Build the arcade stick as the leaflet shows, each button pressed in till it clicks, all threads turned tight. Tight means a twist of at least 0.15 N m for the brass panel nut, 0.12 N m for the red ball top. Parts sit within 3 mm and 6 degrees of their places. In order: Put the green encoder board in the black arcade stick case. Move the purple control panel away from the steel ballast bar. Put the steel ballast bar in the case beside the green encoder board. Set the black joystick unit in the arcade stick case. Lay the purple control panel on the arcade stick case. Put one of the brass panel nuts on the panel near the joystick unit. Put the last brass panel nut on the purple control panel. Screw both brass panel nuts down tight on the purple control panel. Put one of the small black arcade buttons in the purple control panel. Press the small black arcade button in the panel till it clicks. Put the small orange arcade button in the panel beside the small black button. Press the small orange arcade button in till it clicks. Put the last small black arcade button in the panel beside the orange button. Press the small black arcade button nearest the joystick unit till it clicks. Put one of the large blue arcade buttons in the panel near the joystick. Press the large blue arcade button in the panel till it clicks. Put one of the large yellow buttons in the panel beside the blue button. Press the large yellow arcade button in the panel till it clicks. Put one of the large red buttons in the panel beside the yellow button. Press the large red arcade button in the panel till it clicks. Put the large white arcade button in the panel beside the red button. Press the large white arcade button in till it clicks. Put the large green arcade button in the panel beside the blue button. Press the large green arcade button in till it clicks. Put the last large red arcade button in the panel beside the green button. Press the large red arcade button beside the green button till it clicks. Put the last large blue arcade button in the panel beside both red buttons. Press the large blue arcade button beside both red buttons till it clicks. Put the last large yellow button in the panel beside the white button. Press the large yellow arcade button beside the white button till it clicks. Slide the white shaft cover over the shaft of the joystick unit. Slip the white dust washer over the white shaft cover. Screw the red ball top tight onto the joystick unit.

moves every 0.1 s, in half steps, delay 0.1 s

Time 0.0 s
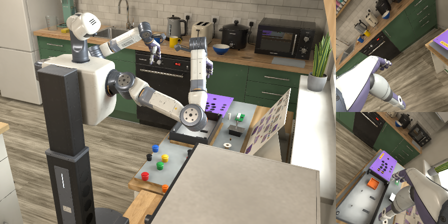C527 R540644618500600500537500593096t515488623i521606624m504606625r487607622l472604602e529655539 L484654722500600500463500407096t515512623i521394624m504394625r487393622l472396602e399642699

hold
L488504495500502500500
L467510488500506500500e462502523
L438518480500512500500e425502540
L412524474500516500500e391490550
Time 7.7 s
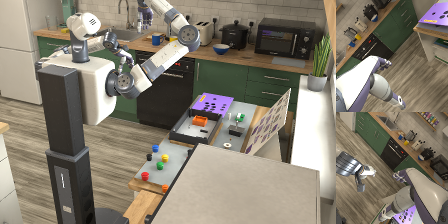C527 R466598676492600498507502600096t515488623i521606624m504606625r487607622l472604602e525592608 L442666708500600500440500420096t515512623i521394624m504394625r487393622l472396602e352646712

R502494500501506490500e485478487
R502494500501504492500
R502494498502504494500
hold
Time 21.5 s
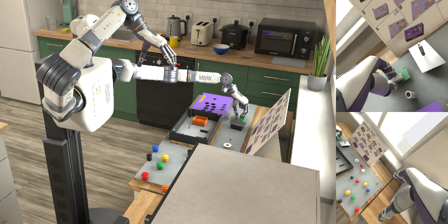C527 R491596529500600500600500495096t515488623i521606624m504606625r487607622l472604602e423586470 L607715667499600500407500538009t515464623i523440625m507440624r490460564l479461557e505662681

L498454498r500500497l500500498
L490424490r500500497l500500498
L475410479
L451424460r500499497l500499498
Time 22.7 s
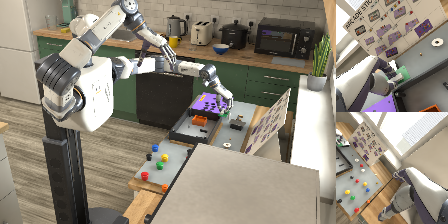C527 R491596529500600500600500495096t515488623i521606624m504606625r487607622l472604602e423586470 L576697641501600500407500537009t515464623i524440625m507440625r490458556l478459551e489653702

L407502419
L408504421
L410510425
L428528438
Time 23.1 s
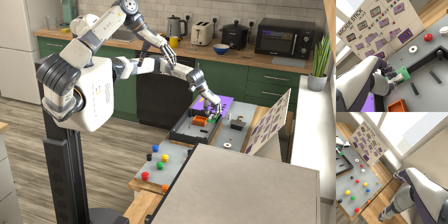C527 R491596529500600500600500495096t515488623i521606624m504606625r487607622l472604602e423586470 L558697625501600500407501537009t515464623i524440625m506440625r490457556l478459551e488654703

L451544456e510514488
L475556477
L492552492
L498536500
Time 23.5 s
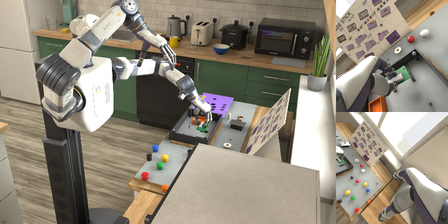C527 R491596529500600500600500495096t515488623i521606624m504606625r487607622l472604602e423586470 L547703616500600500407500537009t515464623i524440625m506440625r490457556l478459551e489657701

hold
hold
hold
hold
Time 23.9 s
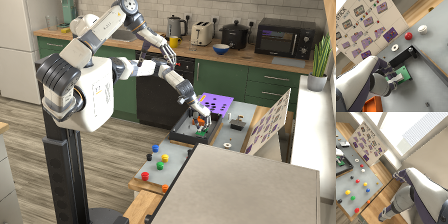C527 R491596529500600500600500495096t515488623i521606624m504606625r487607622l472604602e423586470 L547709616500600500407500538009t515464623i524440625m506440625r490457556l478459551e489658701

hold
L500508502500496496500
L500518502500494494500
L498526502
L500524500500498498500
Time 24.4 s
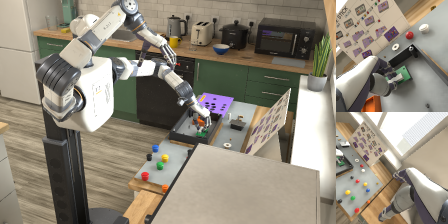C527 R491596529500600500600500495096t515488623i521606624m504606625r487607622l472604602e423586470 L547711616502600500406502535009t515464623i524440625m506440625r490457556l478459551e488659701

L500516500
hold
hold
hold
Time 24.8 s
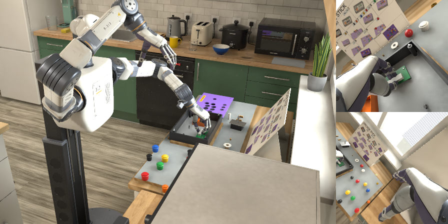C527 R491596529500600500600500495096t515488623i521606624m504606625r487607622l472604602e423586470 L547714616503600500406503535009t515464623i524440625m506440625r490457556l478459551e488660701

Lt501491497i499505498m500505498
L500498500t500501500i500501500m500501500
Lt500502500i500498500m500498500
Lt500503500i500496500m500496500
Lt500510500i500489500m500489500r500501502l500501501
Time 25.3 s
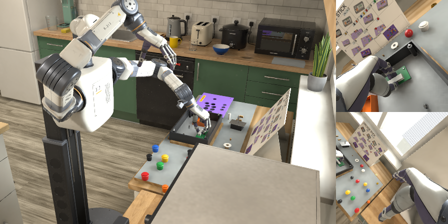C527 R491596529500600500600500495096t515488623i521606624m504606625r487607622l472604602e423586470 L547713616503600500406503535012t515466624i524440625m507439625r490457556l478459551e488660701

L500496500t500523500i500478500m500478500r500504504l501503503
L502478500t500533500i500469500m500469500r500501505l501502505
L504458504t500533500i500471500m500469500r500501503
L511434522i500482500r500499505l500500502
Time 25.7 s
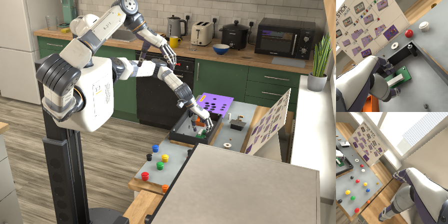C527 R491596529500600500600500495096t515488623i521606624m504606625r487607622l472604602e423586470 L547712616503600500406503535055t515487624i524417626m507417625r490459559l479461554e488660701

L521426543i500491500m500489500l500499503
L534442573i500496500
L545468595500498502500t500501500r500500502l500500502
L551490606l500500501
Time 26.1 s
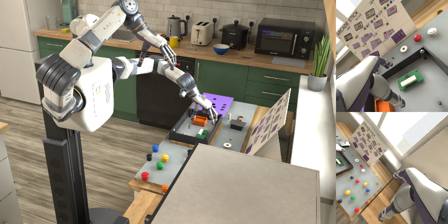C527 R491596529500600500600500495096t515488623i521606624m504606625r487607622l472604602e423586470 L551700623503600500406503535096t515509624i524397625m507396625r490459564l478460558e485654705

L553498608r500501501l500500501
L551502606r500501501l501500501
L551500608
L551500606500498500500
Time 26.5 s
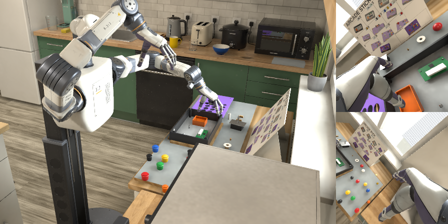C527 R491596529500600500600500495096t515488623i521606624m504606625r487607622l472604602e423586470 L561698644502600500406502534096t515509624i524398626m507396625r490459566l478460559e478649711

L553500606
L551502606500498502500
L551500606
L551500606
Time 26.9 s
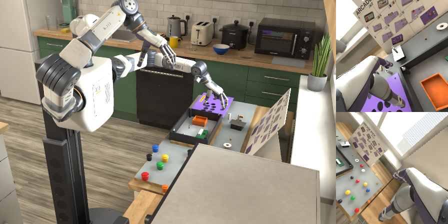C527 R491596529500600500600500495096t515488623i521606624m504606625r487607622l472604602e423586470 L571698664501600499406501533096t515510624i524398626m507396625r490460566l479461559e475648712

L551502604502500500500e520502489
L551504606
L551506600502498500500
L541524583
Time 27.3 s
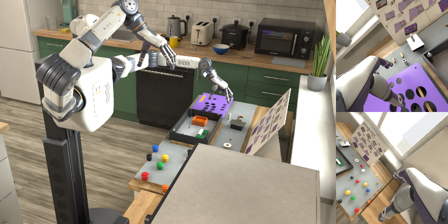C527 R491596529500600500600500495096t515488623i521606624m504606625r487607622l472604602e423586470 L581699685500600499406501533096t515510624i524398626m507396625r490460566l479461559e478649710

L530540559
L515550534
L506546514
L500532502
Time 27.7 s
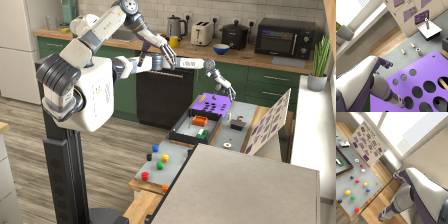C527 R491596529500600500600500495096t515488623i521606624m504606625r487607622l472604602e423586470 L587705698500600500405500532096t515510624i524398626m507396625r490460566l479461559e484652706

hold
hold
hold
L502512500
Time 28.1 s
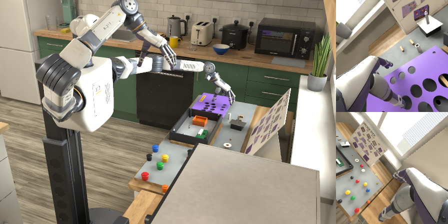C527 R491596529500600500600500495096t515488623i521606624m504606625r487607622l472604602e423586470 L587709698500600500405500532096t515510624i524398626m507396625r490460566l479461559e484654706

L502524500
L502532500
L502530500
L500520498
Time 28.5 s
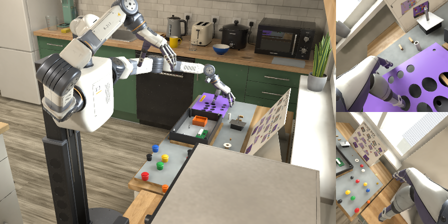C527 R491596529500600500600500495096t515488623i521606624m504606625r487607622l472604602e423586470 L588713698500600500405500532096t515510624i524398626m507396625r490460566l479461559e484655705

hold
hold
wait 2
Lt500488501i500509500m500511500
L500502500
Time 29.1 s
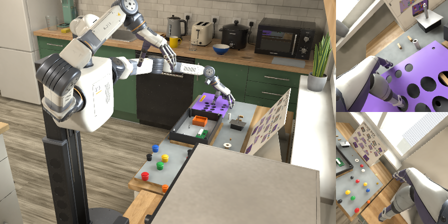C527 R491596529500600500600500495096t515488623i521606624m504606625r487607622l472604602e423586470 L588715698500600500405500532096t515510624i524398626m507396625r490460566l479461559e485656705

Li500509499m500511500
Lt500504499i500496499m500500499
Lt500480501i499507501m499510499r500500499l500500499
Lt502455496i499520501m499520498r500500497l500500497
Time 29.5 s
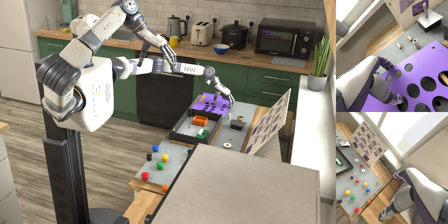C527 R491596529500600500600500495096t515488623i521606624m504606625r487607622l472604602e423586470 L588715698500600500405500532081t515502624i524406625m507406625r490460566l479461559e485656705

Lt504439486i498530499m499530495
Li498530499m499531494r500500497
Lt505441484i498531497m499533493r500500497l501499498
L502498500t505442485i498531498l501499498
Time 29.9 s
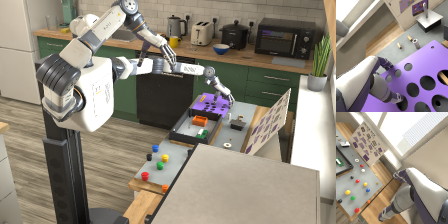C527 R491596529500600500600500495096t515488623i521606624m504606625r487607622l472604602e423586470 L588715698500600500405500532076t515497625i523407626m506406625r490460563l479461557e485656705

L504482502500498500500r500500497l501499498
L508464506500494500500t504442485m500532494r500500497l500500498
L523454517500484500500
L539458529500474500500r500499497l500500498
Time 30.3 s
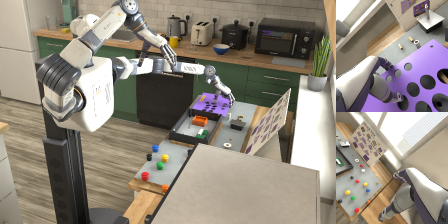C527 R491597529500600500600500495096t515488623i521606624m504606625r487607622l472604602e423586470 L588713698500600500405500531076t516498625i523407626m506407625r490460560l479459554e485655705

L551472536500466500500
L555490536500464500500
L551506534502466502500t503441484r499499499l500499499
L541516529502472502500
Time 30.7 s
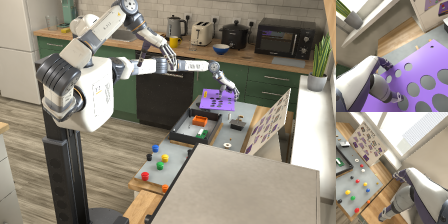C527 R491596529500600500600500495096t515488623i521606624m504606625r487607622l472604602e423586470 L597707705501600499401501511076t516498625i523407626m506406625r491459557l479459552e492655699

L527522519502482500500
L514526512502490500500r500498499
L506528506
L502526502500498500500t503442485
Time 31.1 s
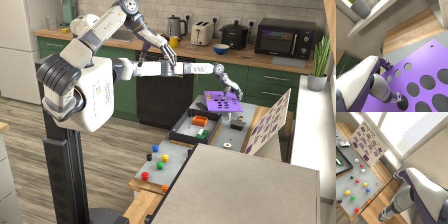C527 R491596529500600500600500495096t515488623i521606624m504606625r487607622l472604602e423586470 L603712709501600500400501498076t516497625i523407626m506406625r490458556l478458551e500656690

L500518500
hold
hold
hold
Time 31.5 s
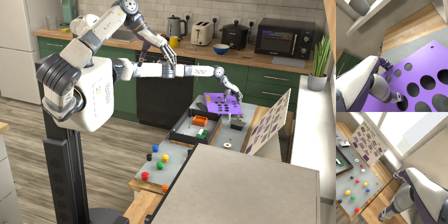C527 R491596529500600500600500495096t515488623i521606624m504606625r487607622l472604602e423586470 L603715710501600500400501497076t515498625i523407626m506406625r490457556l478458551e501658688

hold
Lt501469498i500515501m500517499
Lt500499500i500500501m500501500
Lt500502500i500498500m500498500
Lt500504500i500496500m500496500
Lt500507499i500493499m500491500r500501502l500501502
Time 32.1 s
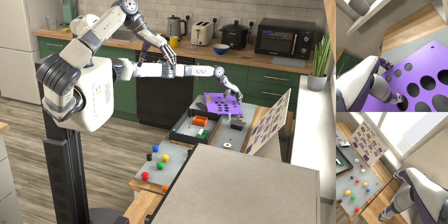C527 R491596529500600500600500495096t515488623i521606624m504606625r487607622l472604602e423586470 L603715709501600500400501497080t515500625i523405626m506405625r490457556l478458551e501658688

L500496500t500509499i500493499r500504503l500501504
L500484500t500506499m500495500r500501505l500501503
L500472500m500499500r500501503l501501505
L500464500r500499505
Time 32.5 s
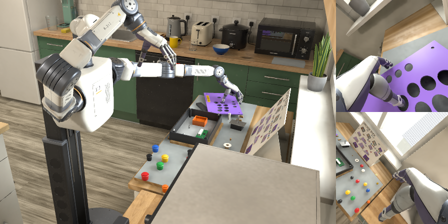C527 R491596529500600500600500495096t515488623i521606624m504606625r487607622l472604602e423586470 L603714709501600500400501497096t515509624i523398625m507396625r490459559l478460554e501657688

L500466500l501501504
L500476500t500501500l500500502
L500490500r500500502l500500501
hold
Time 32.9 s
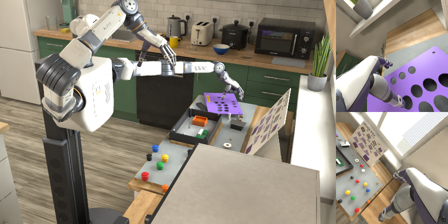C527 R491596529500600500600500495096t515488623i521606624m504606625r487607622l472604602e423586470 L603708709501600500400501497096t515509624i523397625m507396625r490459564l479461559e500655690

hold
Lr500501501
Li500499500m500502500
Li498499500m499515499
Lt500501499i495498499m498545484
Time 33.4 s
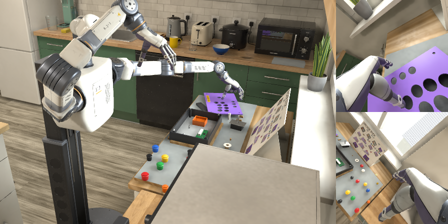C527 R491596529500600500600500495096t515488623i521606624m504606625r487607622l472604602e423586470 L603708709501600500400501497096t515510624i523396625m506398625r490460566l479461559e500655690

Lt500502499i493498499m499552464
Li494498499m501540454
Lm502517466
Lt500501500m501505484
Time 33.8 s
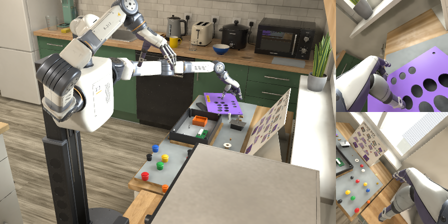C527 R491596529500600500600500495096t515488623i521606624m504606625r487607622l472604602e423586470 L603708709501600500400501497072t515511623i516395624m506454584r490460566l479461559e500655690

Lm500501495
Lm500500498
Lt500498501i500501501
L490494500498498500500t500483502i500511502e485492520
L474484501494494500500i500511502
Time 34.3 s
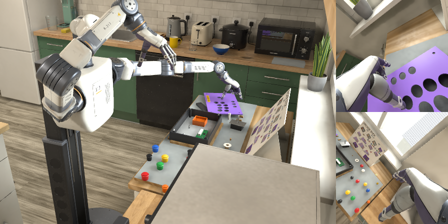C527 R491596529500600500600500495096t515488623i521606624m504606625r487607622l472604602e423586470 L603708709501600500400501497072t515512623i515394624m506456574r490460566l479461559e500655690

L444482506490488498500t500488500i500511500
L416490509484482494500
L392500509480478493500t500500498i500502498
L382506508476478493500t500498498i500508499
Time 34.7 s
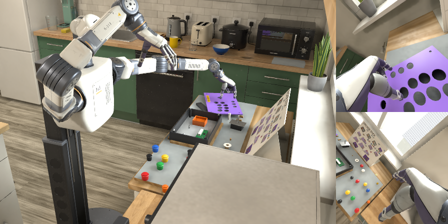C527 R491597529500600500600500495096t515488623i521606624m504606625r487607622l472604602e423586470 L595706710502600495401502490047t515495626i515410626m506456574r490460566l479461559e488653703

L378510506476478493500t500490500i500512500
L376512506476476493500t500489500i500511500
L378512504476476491500t500491500i500505500
L388514503478478491500t500498500i500503500e409426523
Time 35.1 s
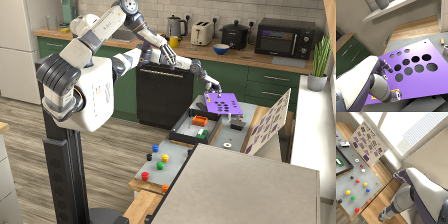C527 R491596529500600500600500495096t515488623i521606624m504606625r487607622l472604602e423586470 L572707711509598481403504474035t515488625i515421625m506456574r490460566l479461559e464641718

L408516503482482493500t500498500i500501500e428444512
L444520502488490496500t500498500i500505500e460474505
L476516501494496498500t501487498i501514498m500500498r500500498l500500499
L494512500t500499500i500499500m499500500r500500501l500500501
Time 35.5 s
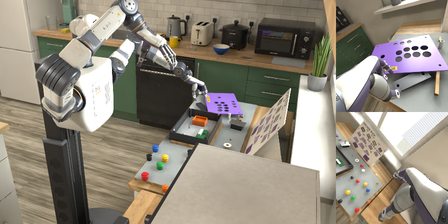C527 R491596529500600500600500495096t515488623i521606624m504606625r487607622l472604602e423586470 L554710711518594471408506462029t515484625i515424625m506456574r490460566l479461559e449630721

L500504500m500500501r500500501
Lm500500501
hold
L500500500
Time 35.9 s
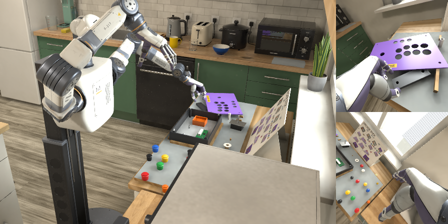C527 R491596529500600500600500495096t515488623i521606624m504606625r487607622l472604602e423586470 L553712711518594470408505462027t515482624i515424625m506456574r490460566l478461560e449630721

L502512500500498500500
L504526502500496500500
L502534500
L500532500
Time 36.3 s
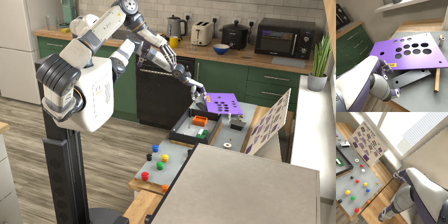C527 R491596529500600500600500495096t515488623i521606624m504606625r487607622l472604602e423586470 L554714711518594470408505461028t515483625i515423625m506456574r490460566l478461560e450630721

L498522500
hold
hold
hold
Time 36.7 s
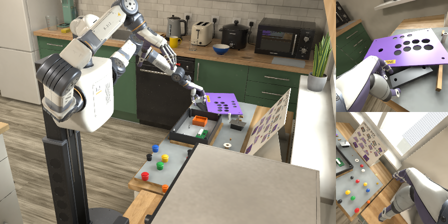C527 R491596529500600500600500495096t515488623i521606624m504606625r487607622l472604602e423586470 L554718711518594471408505460028t515483625i515423625m506456574r490460566l478461560e452632721

L502500500t500488500i500511500
L502502500i500512500
Lt500493499i500506499l500500499
Lt502477493i503520493m500500498r500500498l501500498
Lt505458481i506538481m500500497r500500497l501500497
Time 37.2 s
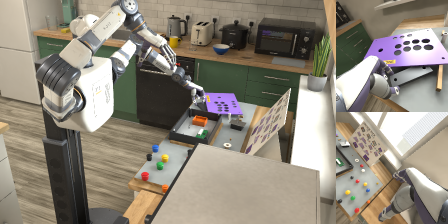C527 R491596529500600500600500495096t515488623i521606624m504606625r487607622l472604602e423586470 L554718711518594471408505460019t515477625i515430626m506457574r490460566l478461560e452632721

Lt507448471i509548471m500500497
Lm500500497r500500497l501500497
Lt508449470i509550469m500500497r500500497
Lt508453473i510553468m500500497r500500497l500500498
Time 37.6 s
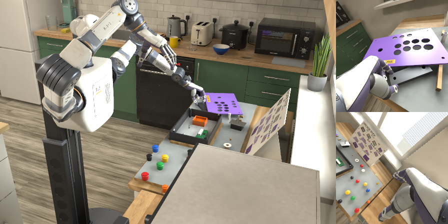C527 R491596529500600500600500495096t515488623i521606624m504606625r487607622l472604602e423586470 L554718711518594471408505460014t513470623i515426624m506456570r490460563l479461556e452632721

L498498502t509457475i511556467m500500497r500500497l500500498
L492498508
L485496516t509458476m500500497r500499497l500499498
L479496523
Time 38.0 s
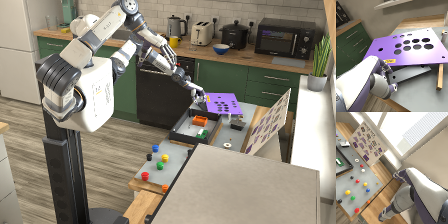C527 R491596529500600500600500495096t515488623i521606624m504606625r487607622l472604602e423586470 L553719712518594470408505460013t514468622i515424624m506456567r491460559l479460554e452632721

L477496527i511557469m500500497l500499498
L477498525m500499498r499499498
L477498525
L479496523
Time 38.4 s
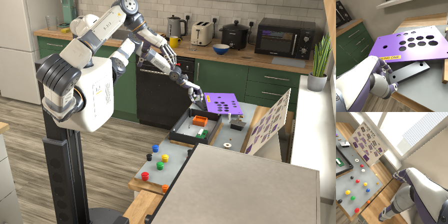C527 R491596529500600500600500495096t515488623i521606624m504606625r487607622l472604602e423586470 L549718716518594470408505460013t516467622i514424624m506456563r490459557l479459552e449629721

L481498521t506459476i511558468m500499499r500498499l500499499
L488496512
hold
L498498500
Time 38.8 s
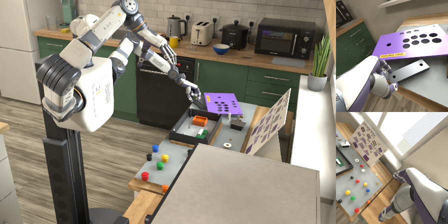C527 R491596529500600500600500495096t515488623i521606624m504606625r487607622l472604602e423586470 L546718720519594471409506460013t516467622i515423624m506455562r490457556l478458551e447629721

hold
hold
hold
hold
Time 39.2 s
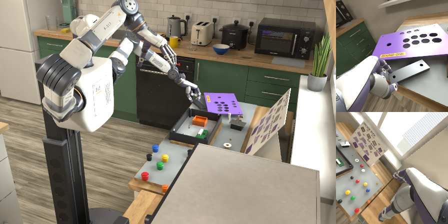C527 R491596529500600500600500495096t515488623i521606624m504606625r487607622l472604602e423586470 L546718720518594471409505460013t515467622i515423624m506455562r490457556l478458551e446629721

hold
L500496498
hold
hold
